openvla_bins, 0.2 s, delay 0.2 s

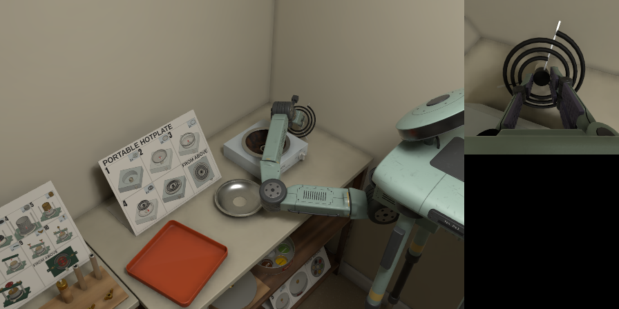R 282 -148 1942, 36 9 93, 89 28 -37, 31. Camera 1256, -1 -75 -66

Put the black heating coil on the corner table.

128 131 131 127 129 128 0
